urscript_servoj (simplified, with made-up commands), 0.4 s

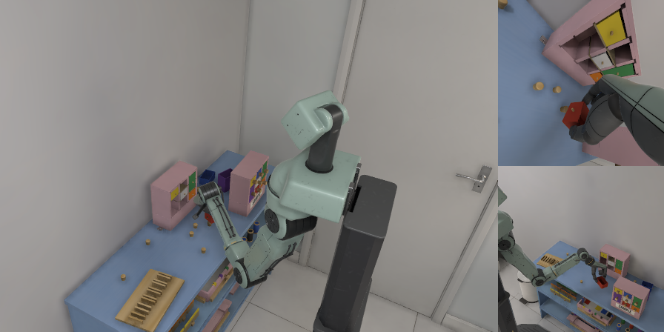R joints 37 17 98 -17 -78 -20, 509 -417 87, -29 -35 -89, 87 -49 -9, 28, tips 19 23 148, 20 88 150, 8 54 76, -14 52 68. Torso joints 666. Base. Camera -113 918 1375, 27 -77 -57, -92 -38 8
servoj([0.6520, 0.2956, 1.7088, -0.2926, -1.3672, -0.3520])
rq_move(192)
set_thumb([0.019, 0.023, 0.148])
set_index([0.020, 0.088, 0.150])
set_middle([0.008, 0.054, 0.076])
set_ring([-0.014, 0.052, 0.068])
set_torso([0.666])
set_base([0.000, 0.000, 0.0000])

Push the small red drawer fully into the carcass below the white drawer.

servoj([0.7327, 0.2905, 1.7346, -0.0327, -1.3424, -0.6922])
rq_move(226)
set_thumb([0.022, 0.045, 0.144])
set_index([0.023, 0.066, 0.145])
